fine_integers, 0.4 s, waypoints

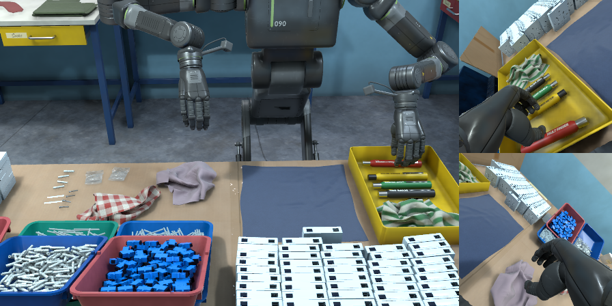R 423 -282 193, 0 0 -100, 99 16 0, 40, tips 15 20 125, 21 74 125, 4 75 125, -12 75 122, -27 77 109. L 419 263 62, -9 0 -100, -100 0 9, 32, tips 15 -23 124, 21 -70 125, 4 -70 125, -12 -71 122, -27 -73 109. Base. Camera 1562 -225 808, -85 1 -53, 2 100 -1
42318,-28190,19350,20283,23944,9,3964,1477,1973,12476,2096,7403,12539,408,7471,12499,-1240,7523,12178,-2740,7697,10926,41873,26305,6248,21716,-21754,-1011,3213,1504,-2320,12446,2097,-7017,12527,408,-7050,12517,-1243,-7126,12165,-2738,-7310,10932,0,0,0

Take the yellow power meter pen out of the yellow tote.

42315,-28201,19346,20285,23942,8,3978,1489,1940,12480,2093,7423,12541,410,7457,12584,-1243,7444,12174,-2732,7732,10929,44172,26257,5146,22542,-22473,745,3232,1516,-2293,12450,2094,-6996,12522,411,-7079,12517,-1247,-7199,12168,-2732,-7295,10931,3,3,1
